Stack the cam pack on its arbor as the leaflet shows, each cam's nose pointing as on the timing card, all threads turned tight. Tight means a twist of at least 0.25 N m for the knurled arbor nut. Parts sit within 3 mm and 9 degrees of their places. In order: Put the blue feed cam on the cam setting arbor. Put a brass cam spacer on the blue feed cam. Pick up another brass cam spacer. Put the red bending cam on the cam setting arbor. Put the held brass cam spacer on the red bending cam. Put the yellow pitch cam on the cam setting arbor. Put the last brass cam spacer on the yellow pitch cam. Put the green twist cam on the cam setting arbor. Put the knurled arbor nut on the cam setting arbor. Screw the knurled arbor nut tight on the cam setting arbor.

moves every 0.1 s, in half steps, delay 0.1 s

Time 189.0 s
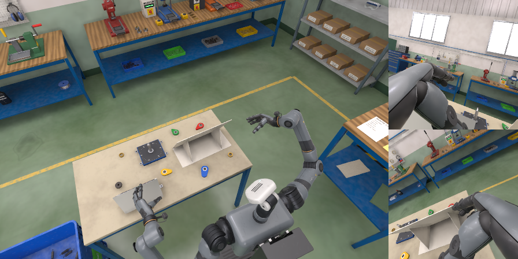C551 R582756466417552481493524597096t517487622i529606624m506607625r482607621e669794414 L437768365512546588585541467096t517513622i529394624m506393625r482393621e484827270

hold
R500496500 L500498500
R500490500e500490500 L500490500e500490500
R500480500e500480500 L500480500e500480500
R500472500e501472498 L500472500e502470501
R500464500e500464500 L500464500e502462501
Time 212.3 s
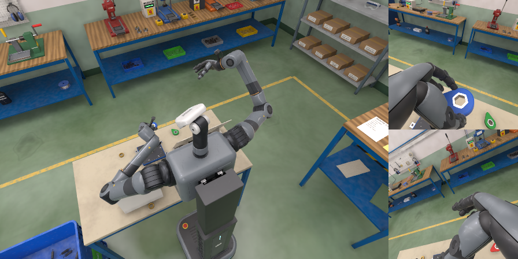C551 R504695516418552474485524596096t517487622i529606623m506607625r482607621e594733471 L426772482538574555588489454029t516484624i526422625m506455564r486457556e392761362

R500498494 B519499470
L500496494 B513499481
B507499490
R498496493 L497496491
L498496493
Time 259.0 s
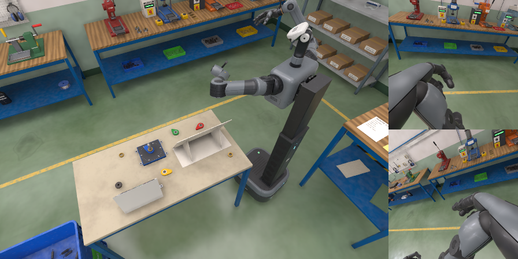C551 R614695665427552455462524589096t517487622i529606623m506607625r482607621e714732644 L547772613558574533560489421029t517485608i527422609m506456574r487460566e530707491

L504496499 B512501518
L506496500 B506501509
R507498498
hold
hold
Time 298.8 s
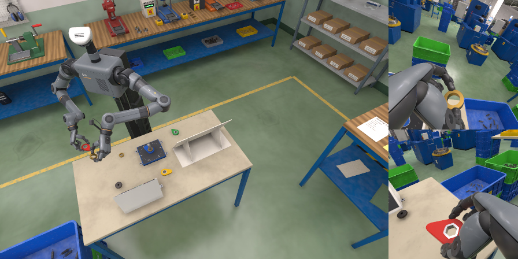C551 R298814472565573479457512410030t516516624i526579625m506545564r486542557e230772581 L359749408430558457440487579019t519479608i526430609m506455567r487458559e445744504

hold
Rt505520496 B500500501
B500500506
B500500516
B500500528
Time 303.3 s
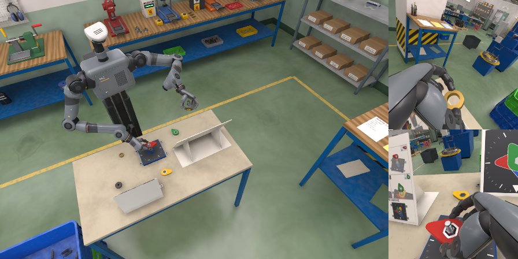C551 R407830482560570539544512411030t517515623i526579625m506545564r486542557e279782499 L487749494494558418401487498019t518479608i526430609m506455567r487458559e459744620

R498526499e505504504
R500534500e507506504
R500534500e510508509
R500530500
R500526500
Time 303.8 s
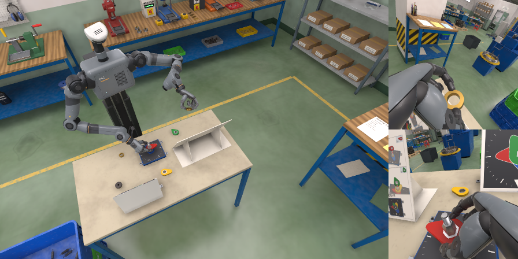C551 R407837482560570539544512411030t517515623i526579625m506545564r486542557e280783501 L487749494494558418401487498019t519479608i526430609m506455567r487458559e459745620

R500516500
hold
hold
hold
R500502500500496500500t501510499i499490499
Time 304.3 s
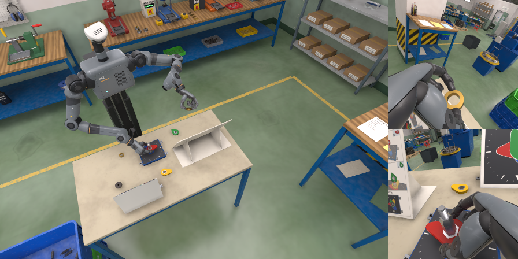C551 R407840482560570539544511411030t517515623i526578625m506545564r486542557e281784502 L487749494494558418401487498019t519479608i526430609m506455567r487458559e459744620

R500502500500494500500t499500500i500500501
Rt500499500i500501500
R498500499t500498500i500501500 L499502498
R498484499500502500500t500498500i500501500 L486518492504504499500
R496466499500504500500t500497500i500502500 L471536485509508498500
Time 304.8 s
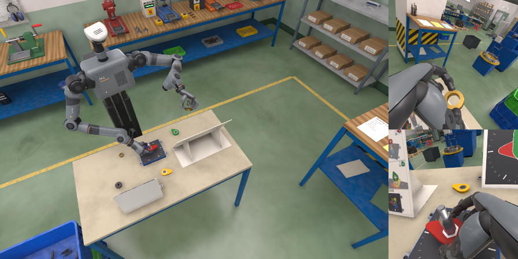C551 R407839482559570540546511412034t517513623i527581625m506545564r486542557e281783501 L486751493494559419401487499019t519479608i526430609m506455567r487458559e459745619

R487454494500504500500t500492500i501507500m500499504r500499504 L456552478511512497500t500498499
R476446489t500494500i501505500m500500506r500498506 L443564474514514496500
R463432483m500500506r500498508 L434572476514516496500e498522479
R456422474501502502500m500500506 L429572479516518496500
R454430453502508509500m500500505r500500504e459442448 L424572483516520496500
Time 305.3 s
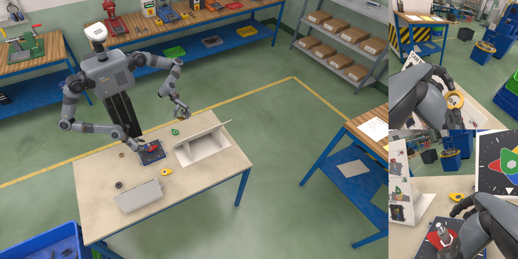C551 R399823478560570538543512411043t517506623i527586625m506544570r487540564e271776495 L470769487485569429401490511019t518479608i526430609m506455567r487458559e459751613

R456446432502514515500m500499504e475442444 L421568486513520498500
R460470417502520521500 L419568490513520498500
R462488411503524526500r500500501 L419568492511520497500
R463502416500526529500m500500501 L418566494511520497500
R460508423496528528500 L416564494512518495500e488528478
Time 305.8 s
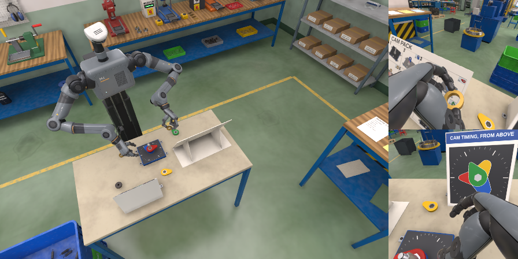C551 R389815459553580530525519405042t517506623i527586625m506544574r487540566e268766485 L450786485477577440404491526019t518479608i526430609m506455567r487458559e456758609

R460514432492528527500 L416564495510518495500e485528475
R461518434492528527500 L415564497510518495500e480532477
R460520438492528525500 L414564501510518495500e478534477
R460516440492528525500 L417564504510518495500e478532477
R461512442494528525500 L422562508510516495500e477530479
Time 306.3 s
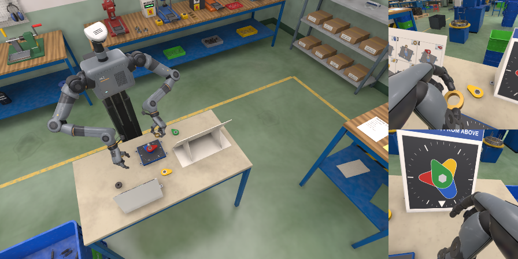C551 R377820440537592513495516401042t517506623i527586625m506544575r487540567e272764481 L426804484472584453409493541019t518479608i526430609m506455567r487458559e451766602

R461506442496528526500 L430558510510512495500e477526480
R461502442498528527500 L444546512509510497500
R462500445500528527500 L460534509507508496500
R465502450501528525500 L479518506
R470504455501530523500e540498479
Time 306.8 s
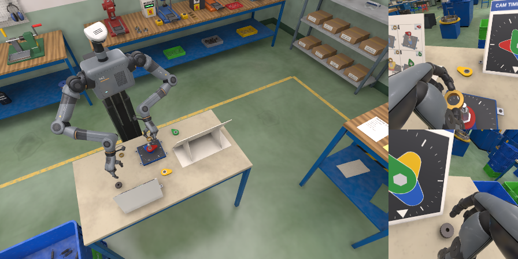C551 R366821424516599504466510407042t517506623i527586625m506544575r487540567e280765476 L411817487472588462413494549019t518479608i526430609m506455567r487458559e446773598

R476510463498530520500
R481516471497528518500
R487518479498522514500
R493512488497516510500
R495506494
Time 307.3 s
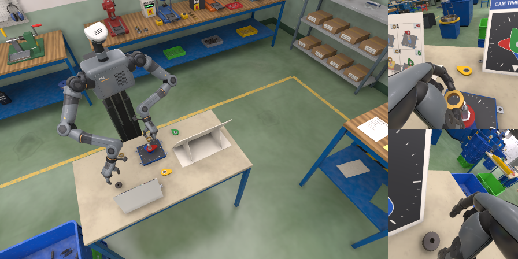C551 R360825415501600501443502418042t517506623i527586625m506544575r487540567e290766472 L411817487472588462413494549019t518479608i526430609m506455567r487458559e445773598

R498502499499504502500
hold
L500500500
R500500500 L499502498
L491514487501500498500
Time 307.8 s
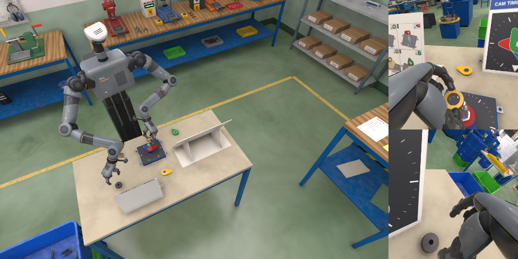C551 R360825415500600501440500420042t517506623i527586625m506544575r487540567e292766472 L411818487472588462413494549019t518479608i526430609m506455567r487458559e445773598

L484528476
L487536481501500498500
L494538492t500498499i500505498
L498534499i500504498e495504496
L500524500
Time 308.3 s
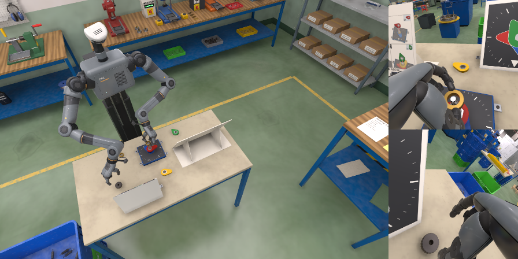C551 R359825415500600501440500420042t517506623i527586625m506544575r487540567e292766472 L408826483473589463413494549019t518479608i526431609m506455567r487458559e442777594

L500518500t500498499
L500518500
L500518500
L499518502
L499510502
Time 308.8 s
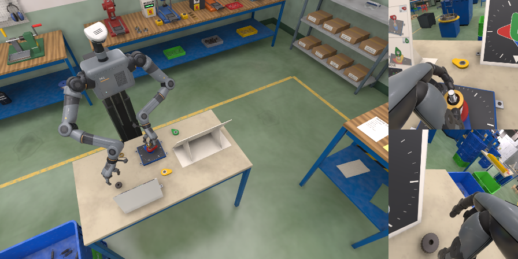C551 R359825415500600501440500420042t517506623i527586625m506544575r487540567e292766472 L408832483473589463413494549019t517478608i526430609m506455567r487458559e441778594

hold
hold
hold
L500514500
L500530500
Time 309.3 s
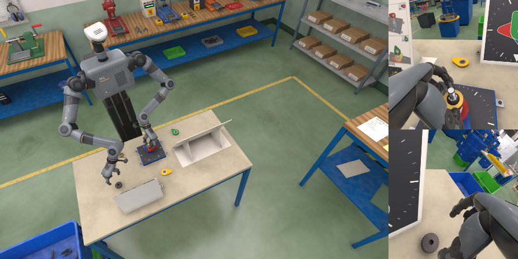C551 R360825415500600501440500420042t517506623i527586625m506544575r487540567e292766472 L409833483473589463413494549019t517478608i526430609m506455567r487458559e440778594

L500534500
L500528500e495502496
L500518500e499500496
hold
hold
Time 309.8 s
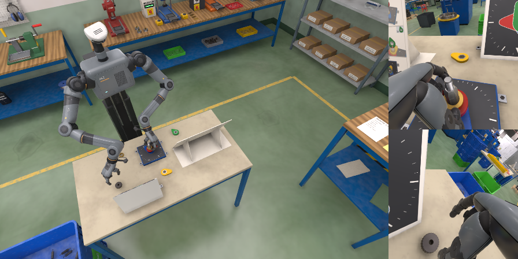C551 R360825415500600501440500420042t517506623i527586625m506544575r487540567e292766472 L408839483473589463413494549019t518478607i526430609m506455567r487458559e439779593

Lt500498500i499506499m500500499
Li500505499
L499502502500496500500t500499500i500502500
L499502502500494500500t500501500i500499500m500500501
Lt500502500i500498500m500500501
L500500500t500503500i500498500
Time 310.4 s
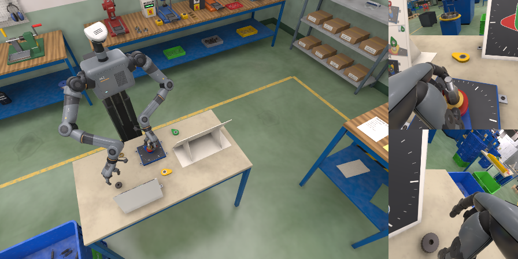C551 R360825415500600501440500420042t517506623i527586625m506544575r487540567e292766472 L408839483474589462412494547019t518478607i526430609m506455566r487458559e438780593

L502486501500502500500t500503500i500497500
L503470503500504500500t500506501i501494500m500500501r500500501
L507458511500504500500t500504500m500501504r500501504
L511452520m500500505r500502506e524480518
L516440530m500500505r500502506e531474528
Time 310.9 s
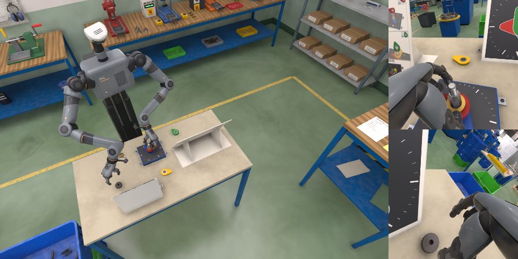C551 R360825415500600501440500420042t517506623i527586625m506544575r487540567e292766472 L410833485473589463413494549028t518485608i527423609m506456569r487458561e442777596

L524428532m500500504e533468531
L533424508505506497500m500500503r500500502e537464509
L542430473507514496500e540460477
L548454439507518496500m500500501e538464451
L551480419510520495500e528468435
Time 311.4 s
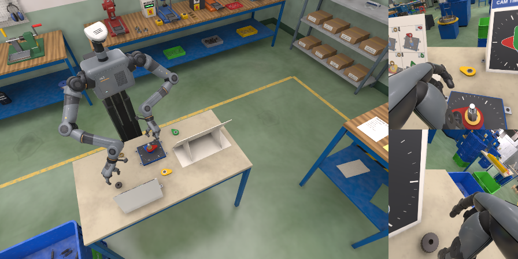C551 R360825415500600500440500420042t517506623i527586625m506544575r487540567e292766472 L417816487473590466415495553029t518485608i527422609m506456574r487460566e450769598

L549506413510522495500e516476427
L545526413508522494500e505482426
L539542418507522492500e496488424
L536550421508522488500e488490423
L538558424508520488500e479494423
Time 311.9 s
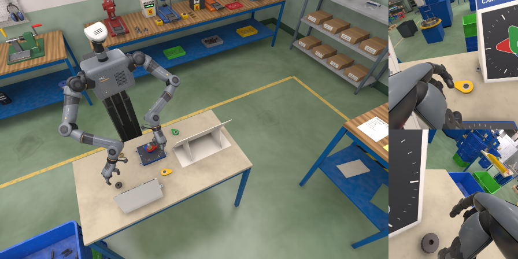C551 R360825415500600501440500420042t517506623i527586625m506544575r487540567e292766472 L429819465472594480428494569028t518485608i527422609m506456574r487460566e453763578

L538562428506518487500e473496425
L540560437505516489500
L540556445504514493500
L533544460504510495500
L525532472502506494500
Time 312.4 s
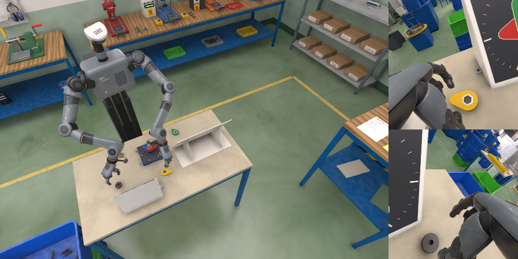C551 R360825415500600501440500420042t517506623i527586625m506544575r487540567e292766472 L440834447479597491440494579028t518485608i527422609m506456574r487460566e446761558

L512518487
L503506497
hold
hold
hold
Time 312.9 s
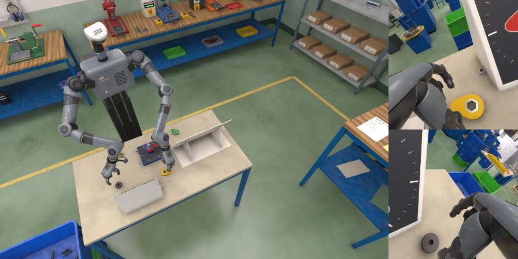C551 R360825415500600501440500420042t517506623i527586625m506544575r487540567e292766472 L443838443481598492442495581028t518485608i527422609m506456574r487460566e442761553

hold
Lt499502503i500497505
Lt499509511i501488513
Lt499519515i501479515
Lt500525511i502477509
hold
